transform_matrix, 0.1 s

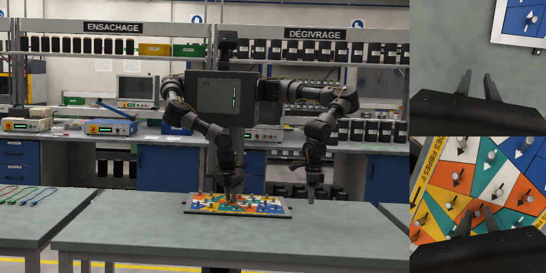R 325 122 34, -18 12 -98, 54 84 0, 28. L 430 471 94, 0 0 -100, -100 -8 0, 29. Base. Camera 2239 487 581, -96 -25 -14, -26 97 4
right matrix: -0.820 0.545 -0.176 0.325 0.532 0.838 0.116 0.122 0.211 0.002 -0.978 0.034; gripper: 0.028
left matrix: 0.080 -0.997 0.000 0.430 -0.997 -0.080 -0.002 0.471 0.002 0.000 -1.000 0.094; gripper: 0.029
base: 0.000 0.000 0.000

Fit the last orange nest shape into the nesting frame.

right matrix: -0.816 0.552 -0.171 0.326 0.541 0.834 0.110 0.118 0.203 -0.003 -0.979 0.062
